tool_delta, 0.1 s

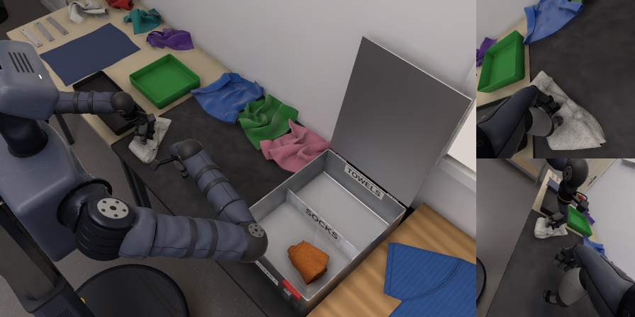R -197 1148 848, 0 100 0, -40 0 92, 50, tips 15 14 124, 21 80 125, 4 79 125, -13 80 121, -28 82 109. L -352 1237 1040, -15 95 -28, -45 -32 -83, 0, tips 17 -42 123, 23 -59 127, 4 -56 126, -12 -49 122, -27 -51 109. Base. Camera 2062, -1 79 61, 100 1 0

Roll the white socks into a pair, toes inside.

R500500500500500500501t500499500m500500500r500500500l500499500 L499497501513500500508t498510500i498493499m500489499r500484501l498482501 B500500500
